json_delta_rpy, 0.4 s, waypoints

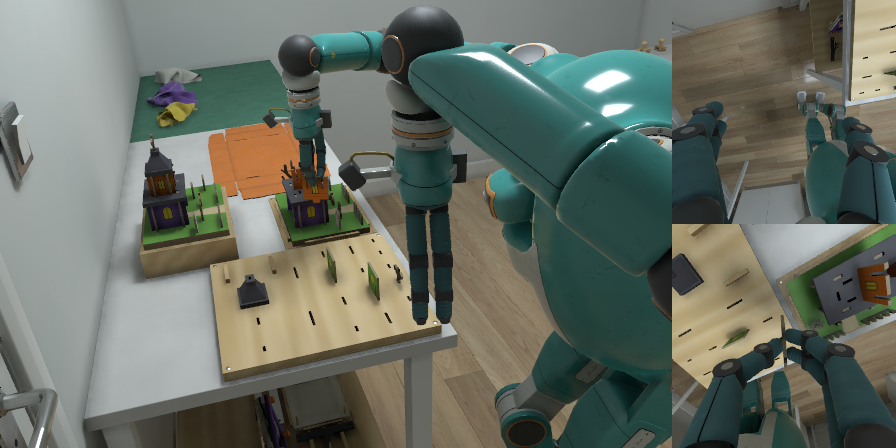R 482 -214 156, -1 -2 -100, -17 -99 3, 0, tips 0 -8 145, 12 8 147, -12 9 146. L 329 308 272, 0 0 -100, 0 -100 0, 126, tips 0 75 145, 12 -74 147, -12 -74 147. Base. Camera 392 857 631, 4 -88 -48, -100 -1 -7

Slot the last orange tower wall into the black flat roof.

{"right": {"position": {"x": 16.3, "y": -63.9, "z": -0.3}, "rotation": {"roll": -0.5, "pitch": 0.0, "yaw": 15.6}, "thumb": {"thumb_x": 0.0, "thumb_y": 8.5, "thumb_z": -3.8}, "index": {"index_x": 0.0, "index_y": -6.4, "index_z": -2.4}, "middle": {"middle_x": 0.0, "middle_y": -6.3, "middle_z": -2.4}}, "left": {"position": {"x": 0.0, "y": 0.1, "z": -0.1}}, "base": {"forward": -0.1, "left": -0.2, "turn_left": 0.0}}
